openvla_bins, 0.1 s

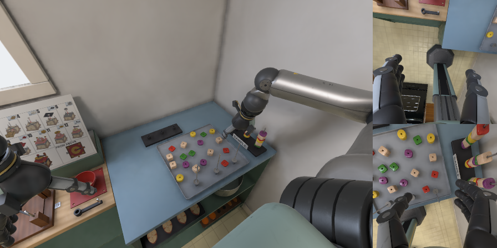R 230 40 730, -1 51 86, 94 -30 19, 90, tips 0 -58 145, 23 50 146, 0 50 146, -23 50 146. L -290 183 340, 0 75 67, 85 -35 39, 126, tips 0 76 145, 23 -74 147, 0 -74 147, -23 -74 147. Base. Head -32 42. Camera 728, 0 -74 -67

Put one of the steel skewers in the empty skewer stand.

136 144 129 125 126 125 147 128 130 128 128 125 128 128 125 128 128 125 128 128 128 128 128 128 128 255 128 128 128 128 128 128 128 128 128 128 128 128 128 128 128 128 128
